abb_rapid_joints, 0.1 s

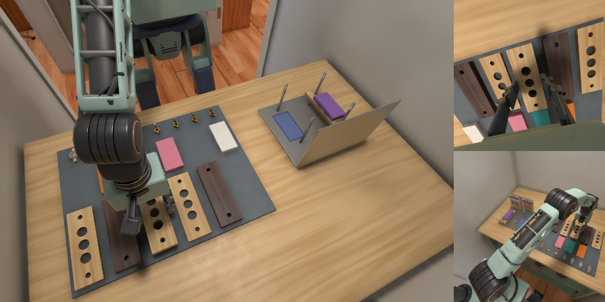R joints 20 64 0 61 0 54 -19, 640 -218 56, 1 -1 -100, -1 -100 1, 55. Torso joints 410. Base. Camera 862 -169 605, -47 26 -84, 41 91 5
MoveAbsJ [19.7,64.5,0.2,60.7,-0.5,54.4,-18.5], vmax, fine, tool0;
g_MoveTo 54.8;
Set_torso [410.4];
Set_base [0.0,0.0,0.0];

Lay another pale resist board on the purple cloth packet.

MoveAbsJ [18.1,58.9,0.1,64.6,-0.4,56.2,-17.1], vmax, fine, tool0;
g_MoveTo 44.3;
Set_base [-0.1,-0.2,0.0];
